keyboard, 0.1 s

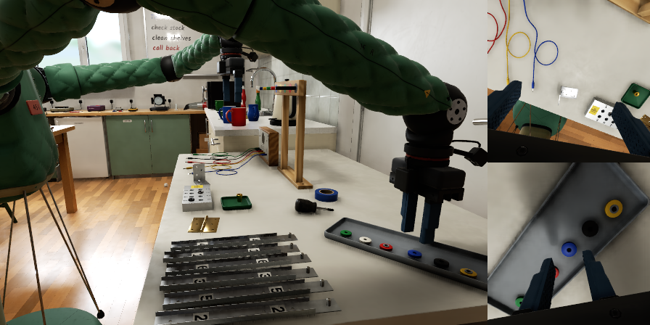R 302 241 493, 0 100 0, 21 0 -98, 35. L -38 24 1018, 0 100 0, 35 0 -94, 110. Camera 294, 0 23 97, 100 1 0

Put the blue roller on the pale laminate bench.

R> f2 x5
